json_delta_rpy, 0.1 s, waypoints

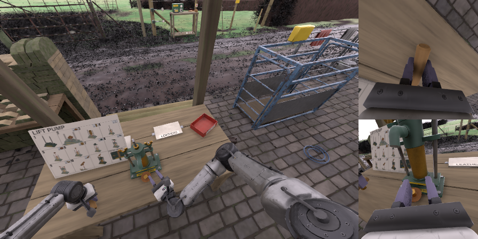R 466 -102 857, 100 -1 0, -1 -100 0, 32. L 598 189 804, 0 0 -100, -2 100 0, 22. Base. Camera 219 -53 1521, 50 -45 -74, -66 -75 0

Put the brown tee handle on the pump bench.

{"right": {"position": {"x": 0.4, "y": -0.2, "z": 0.2}, "rotation": {"roll": -0.4, "pitch": 0.1, "yaw": -0.2}}, "left": {"position": {"x": 0.8, "y": -0.7, "z": -8.6}, "rotation": {"roll": 0.1, "pitch": -0.1, "yaw": 0.0}, "grip": 0.00}, "base": {"forward": 0.3, "left": 0.4, "turn_left": 0.0}}
